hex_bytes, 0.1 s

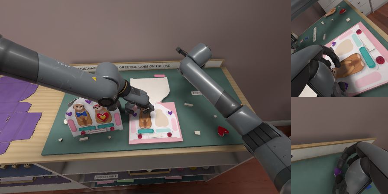R 231 511 583, -20 97 13, 68 4 73, 6, tips 17 30 107, 25 60 109, 6 44 66, -13 42 59. L -29 504 327, -8 100 -3, -97 -9 -21, 20, tips 18 -21 107, 26 -72 108, 6 -44 73, -13 -40 65. Base. Camera 554, 0 77 63, 100 0 0

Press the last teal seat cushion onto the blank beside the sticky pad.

82276A7EB8687F168EF9780080080080080080080080080080080080071D7A77C97AD7E97C5D1D8017F08097FE81580B800800800800800800800800800
